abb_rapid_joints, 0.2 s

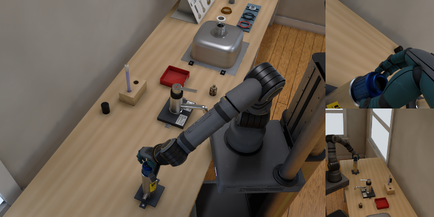R joints -80 18 -48 115 -31 51 101, 426 142 196, 0 0 -100, 66 -75 0, 47, tips 13 9 105, 18 68 106, 3 69 106. Torso joints 537. Base. Camera 397 707 1138, -2 -66 -75, -100 3 1
MoveAbsJ [-80.0,17.5,-48.2,115.3,-30.7,51.5,101.5], vmax, fine, tool0;
g_MoveTo 46.9;
Set_thumb [12.8,9.4,104.7];
Set_index [18.0,68.5,105.7];
Set_middle [2.8,69.2,105.8];
Set_torso [537.0];
Set_base [0.0,0.0,0.0];

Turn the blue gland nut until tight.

MoveAbsJ [-78.8,1.4,-50.0,129.7,-48.7,26.7,76.3], vmax, fine, tool0;
g_MoveTo 46.2;
Set_thumb [12.5,10.2,104.6];
Set_index [18.0,69.3,105.6];
Set_middle [2.8,69.4,105.7];
Set_base [0.1,0.2,0.0];
